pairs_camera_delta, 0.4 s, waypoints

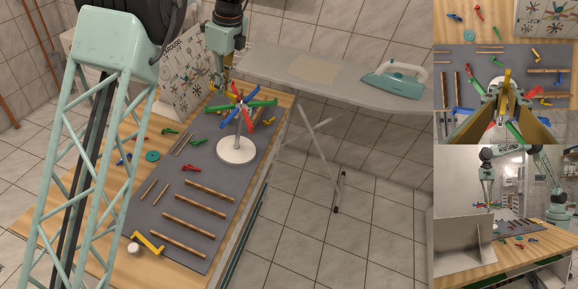R 18 -197 1039, -5 68 73, 55 -59 59, 12. Base. Camera 1726, 3 -70 -72

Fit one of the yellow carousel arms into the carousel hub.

position x=+0 y=+6 z=+7 rotation rx=+0.4 ry=-0.2 rz=+0.2 grip=-12 | base forward=+0 left=+0 turn_left=+0.0
